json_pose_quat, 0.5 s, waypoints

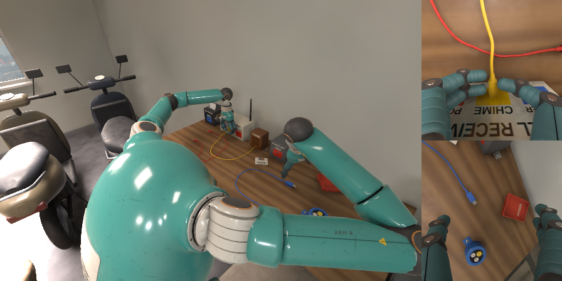R 469 -173 149, 51 9 -86, 81 -39 44, 126, tips 0 -75 146, 12 74 147, -12 74 147. L 562 327 34, 1 0 -100, 7 100 0, 14, tips 0 17 129, 12 -14 130, -12 -15 130. Base. Camera -81 -408 622, 48 69 -55, 78 -61 -8
{"right": {"position": [0.469, -0.173, 0.149], "rotation": [0.109, 0.798, 0.541, 0.244], "gripper": 0.126, "thumb": [0.000, -0.075, 0.146], "index": [0.012, 0.074, 0.147], "middle": [-0.012, 0.074, 0.147]}, "left": {"position": [0.562, 0.327, 0.034], "rotation": [0.006, 0.037, 0.999, -0.001], "gripper": 0.014, "thumb": [0.000, 0.017, 0.129], "index": [0.012, -0.014, 0.130], "middle": [-0.012, -0.015, 0.130]}, "base": [0.000, 0.000, 0.000]}

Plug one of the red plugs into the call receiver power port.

{"right": {"position": [0.469, -0.173, 0.148]}, "left": {"position": [0.550, 0.329, 0.044], "rotation": [0.006, 0.037, 0.999, 0.000], "gripper": 0.020, "thumb": [0.000, 0.020, 0.130], "index": [0.012, -0.019, 0.131], "middle": [-0.012, -0.019, 0.131]}, "base": [-0.001, 0.000, 0.000]}
